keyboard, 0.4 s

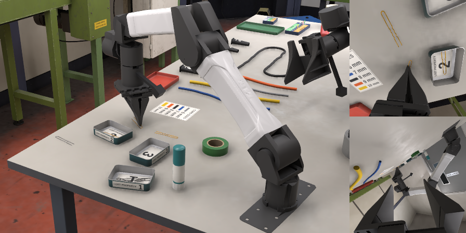R 333 467 1189, -83 27 -49, 39 -34 -85, 75. L -84 548 1100, 1 100 0, -91 0 -42, 0. Camera 1413, 0 44 90, 100 -1 0

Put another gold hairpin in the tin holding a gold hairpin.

L> a33 r38 s33 i6 q14 j5
